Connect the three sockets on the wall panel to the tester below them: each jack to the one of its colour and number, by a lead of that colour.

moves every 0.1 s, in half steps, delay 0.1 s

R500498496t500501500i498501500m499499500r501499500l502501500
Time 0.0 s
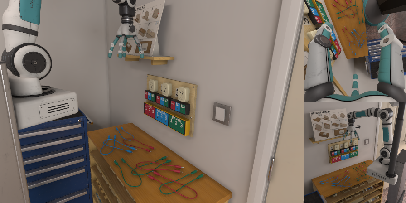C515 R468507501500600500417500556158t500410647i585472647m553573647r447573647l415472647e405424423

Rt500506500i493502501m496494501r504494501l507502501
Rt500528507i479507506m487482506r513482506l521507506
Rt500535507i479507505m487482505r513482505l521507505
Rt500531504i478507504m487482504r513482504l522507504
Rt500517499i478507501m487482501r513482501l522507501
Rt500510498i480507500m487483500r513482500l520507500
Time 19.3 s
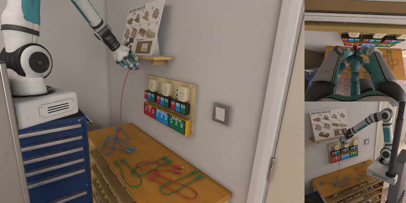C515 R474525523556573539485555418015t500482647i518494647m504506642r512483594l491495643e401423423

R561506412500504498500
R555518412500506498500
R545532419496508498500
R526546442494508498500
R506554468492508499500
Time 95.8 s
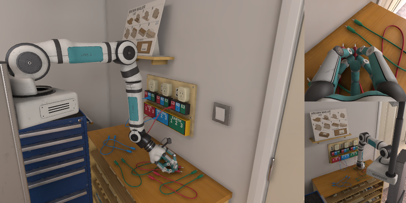C515 R528644461574565480434562457016t500482647i517494647m504509644r512483594l490498644e467503463

R500472498
R500474498
R498484498
hold
hold
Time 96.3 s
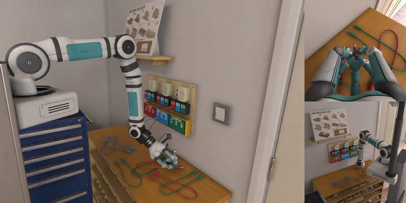C515 R528638461574565480434562457017t500482647i517494647m504509644r512483594l490499644e467497463

hold
R494494494
R487490491
R481486487
R475480484
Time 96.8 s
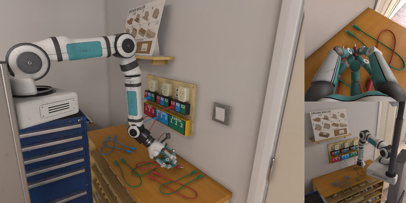C515 R526637460574565480434562457017t500482647i517494647m504509644r512483594l490499644e466496463

R471468482
R471460482
R479456485
R487456491
R494456496498500502500
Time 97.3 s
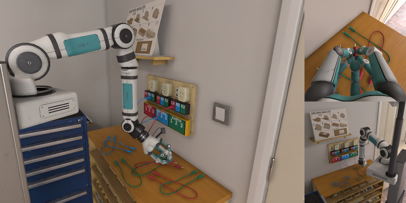C515 R519626456574565480434562457017t500482647i517494647m504509644r512483594l490499644e464484461

R496454502498498502500
R490446507500496502500
R485434511500492504500
R475424520500486506500
R467418524500482506500
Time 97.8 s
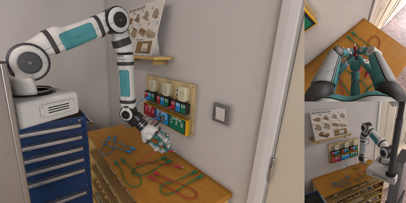C515 R517612458573567484435560454017t500482647i517494647m504509644r512483594l490499644e459472459

R466414526500482506500
R468410528496484506500
R468410528494484502500
R470410526494486500500
R473408524492490501500
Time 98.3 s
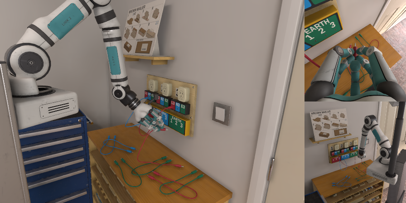C515 R507588466572569494441556442017t500482647i517494647m504509644r512483594l490499644e443449453

R475406524492492499500
R475406524492492499500
R477406521494494500500
R479404519498496500500
R479404519500494500500
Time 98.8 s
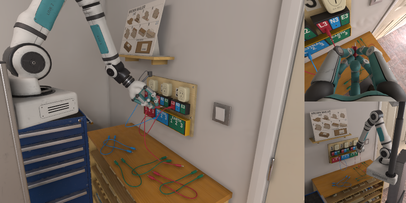C515 R501562473573569495446552434017t500482647i517494647m504509644r512483594l490499644e423432441

R477404519502494502500
R479406517504494504500
R479410517508494503500
R481414515508494501500
R485426513508494501500
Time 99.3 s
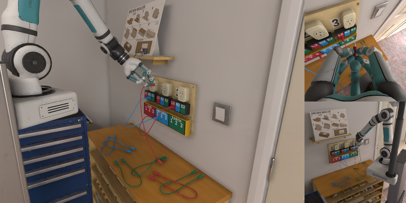C515 R494534479571570503449555434017t500482647i517494647m504509644r512483594l490499644e401423419

R489442511508494501500
R492462506504496502500
R496478502502496502500
R498486502
R498488500502500500500
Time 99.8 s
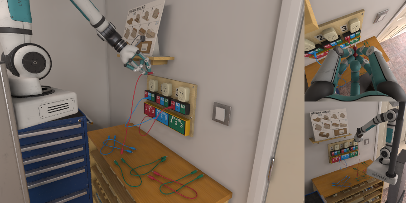C515 R491525482570571509451557434017t500482647i517494647m504509644r512483594l490499644e395422412

R500492500502500500500
hold
hold
hold
hold
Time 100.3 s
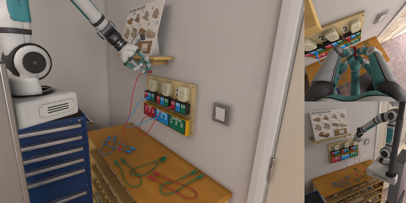C515 R491524482570571509451557434017t500482647i517494647m504509644r512483594l490499644e394422411

hold
R502500496
hold
hold
hold
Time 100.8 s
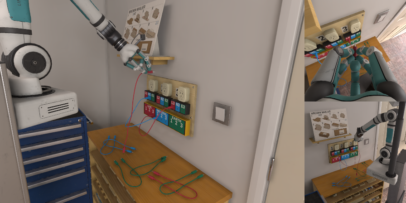C515 R491524482570571509451557434017t500482647i517494647m504509644r512483594l490499644e394422411

hold
hold
hold
hold
hold
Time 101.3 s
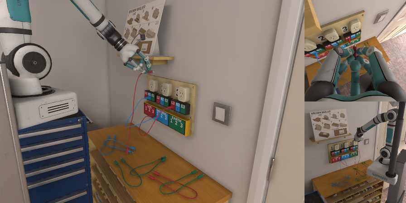C515 R491524482570571509451557434017t500482647i517494647m504509644r512483594l490499644e394422411

hold
hold
hold
hold
hold
